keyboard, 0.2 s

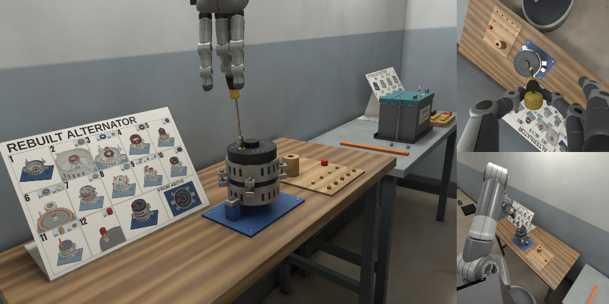R 2 52 748, 5 97 24, -19 25 -95, 25, tips 0 -24 175, 30 96 176, 0 23 177, -30 95 177. Base. Camera 433, -2 31 95, 100 7 0

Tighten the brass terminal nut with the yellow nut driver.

> d1 f1 w3 x15
